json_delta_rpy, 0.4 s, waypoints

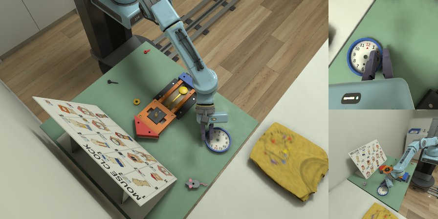R 822 -336 789, 54 -55 -64, -71 -71 0, 15. Base. Camera 917 -676 1610, -30 35 -89, 74 67 1

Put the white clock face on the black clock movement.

{"arm": {"position": {"x": 2.1, "y": -1.0, "z": -10.7}, "rotation": {"roll": -0.1, "pitch": 0.0, "yaw": 0.9}}, "base": {"forward": 0.0, "left": -0.8, "turn_left": 0.0}}
